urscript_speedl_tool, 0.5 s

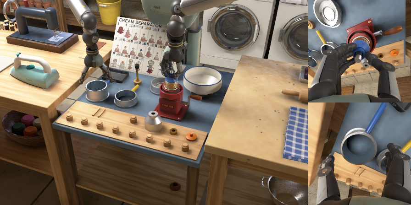R -302 913 1497, 1 100 0, 97 -1 23, 126, tips 0 -76 145, 23 74 146, 0 74 147, -23 74 146. L 77 805 1365, -5 100 7, 66 9 -74, 26, tips 0 21 145, 23 -16 145, 0 -23 147, -23 -15 145. Base. Camera 1010, 0 58 82, 100 1 0

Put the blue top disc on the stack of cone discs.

speedl(in_tool([0.000, 0.000, 0.000, 0.00, 0.00, 0.00]), a=5) # right
rq_move(0) # right
set_thumb([0.000, 0.000, 0.000]) # right
set_index([0.000, 0.000, 0.000]) # right
set_middle([0.000, 0.000, 0.000]) # right
set_ring([0.000, 0.000, 0.000]) # right
speedl(in_tool([-0.001, 0.000, 0.001, 0.00, 0.00, 0.00]), a=5) # left
rq_move(194) # left
set_thumb([0.000, 0.016, 0.005]) # left
set_index([0.000, -0.004, 0.000]) # left
set_middle([0.000, -0.020, 0.006]) # left
set_ring([0.000, -0.004, 0.000]) # left
set_base([0.000, 0.000, 0.000])
